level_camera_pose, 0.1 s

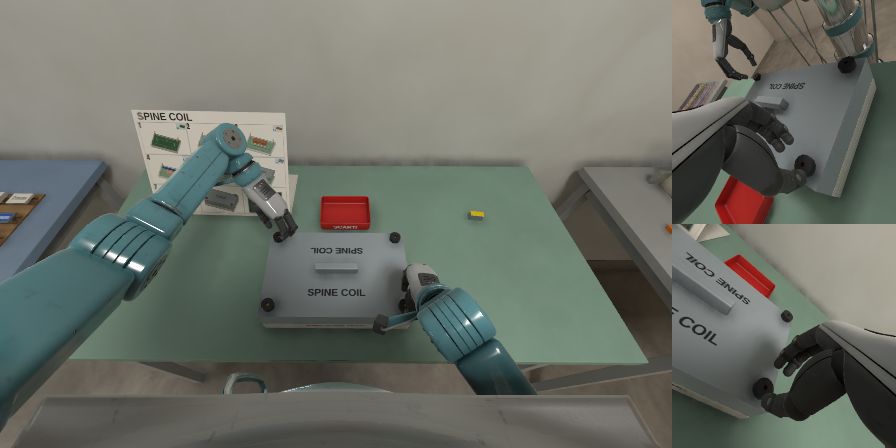R 149 534 205, 0 100 0, 17 0 99, 35, tips 15 22 124, 24 72 125, 6 72 125. L -145 534 382, 0 100 0, -84 0 54, 35, tips 15 -22 124, 23 -72 125, 6 -72 125. Base. Head 0 53. Camera 667, 0 80 60, 100 0 0
R537633301500600500517500599035t500500500i500500500m500500500 L464634346500600500416500554035t500500500i500500500m500500500 B500500500 E500500

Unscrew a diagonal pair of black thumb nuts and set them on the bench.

R537635301500600500517500599035t500499500 L464635346500600500415500553035t500501500
